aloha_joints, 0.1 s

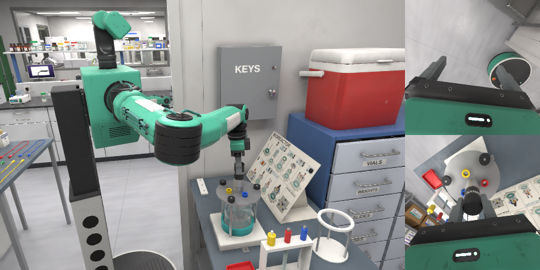R joints 91 88 -98 128 -99 83 -107, 415 -439 290, 7 -5 -100, 54 84 -1, 37. L joints 7 64 -8 86 64 -88 0, 482 627 130, 0 0 -100, 0 -100 0, 110. Torso joints 829. Base. Camera -71 -1137 736, 41 84 -35, 90 -44 -2
[0.116, 1.113, -0.138, 1.500, 1.119, -1.532, -0.003, 1.00, 1.594, 1.539, -1.717, 2.232, -1.733, 1.452, -1.862, 0.34, 0.829, 0.000, 0.000, 0.000]

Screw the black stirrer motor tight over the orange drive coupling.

[0.118, 1.112, -0.139, 1.499, 1.118, -1.533, -0.004, 1.00, 1.585, 1.538, -1.721, 2.229, -1.735, 1.439, -1.863, 0.25, 0.829, 0.000, 0.000, 0.000]
